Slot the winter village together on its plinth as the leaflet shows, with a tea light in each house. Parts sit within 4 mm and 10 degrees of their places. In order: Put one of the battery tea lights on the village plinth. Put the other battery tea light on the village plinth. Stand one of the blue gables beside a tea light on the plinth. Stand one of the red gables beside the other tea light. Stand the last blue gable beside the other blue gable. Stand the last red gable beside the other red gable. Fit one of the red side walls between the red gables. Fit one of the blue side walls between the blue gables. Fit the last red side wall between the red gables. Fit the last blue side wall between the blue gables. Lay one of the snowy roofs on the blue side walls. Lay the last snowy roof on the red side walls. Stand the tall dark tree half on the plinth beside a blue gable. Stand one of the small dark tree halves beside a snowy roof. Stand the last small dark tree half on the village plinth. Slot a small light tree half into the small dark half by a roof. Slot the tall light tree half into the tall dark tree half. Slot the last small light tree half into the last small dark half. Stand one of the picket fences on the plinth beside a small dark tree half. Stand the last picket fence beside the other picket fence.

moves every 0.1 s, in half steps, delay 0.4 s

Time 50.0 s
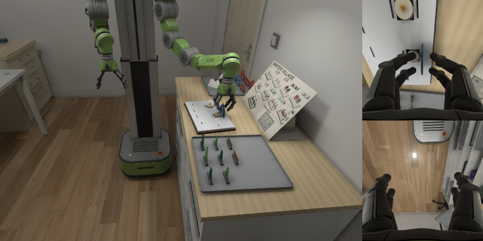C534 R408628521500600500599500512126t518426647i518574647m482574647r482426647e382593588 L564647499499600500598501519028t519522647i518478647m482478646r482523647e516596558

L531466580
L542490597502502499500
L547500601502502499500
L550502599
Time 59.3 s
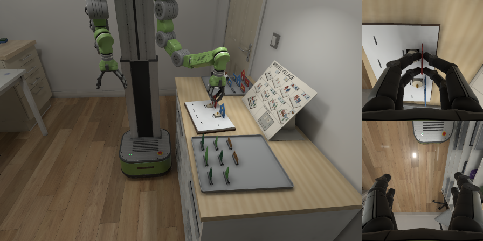C534 R408628521500600500599500512126t518426647i518574647m482574647r482426647e383593588 L556647524499600501598501521002t519507647i518490647m482490646r482508646e504605577

hold
Lr500501500
L498496501
hold
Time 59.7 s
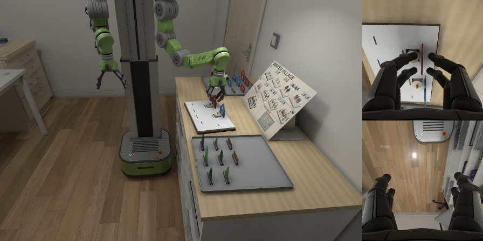C534 R408628521500600500599500512126t518426647i518574647m482574647r482426647e383593588 L556647524499600501598501521021t519518646i518482647m482481646r482517646e504605577

L498484501
L497460502
L503438512
L515424526
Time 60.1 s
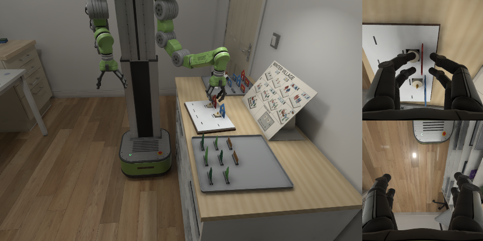C534 R408628521500600500599500512126t518426647i518574647m482574647r482426647e383593588 L556647524499600501598501521028t519522646i518478647m482477647r482522646e504605577

L529436548500502500500
L544468574
L555494591500504500500
L560500595
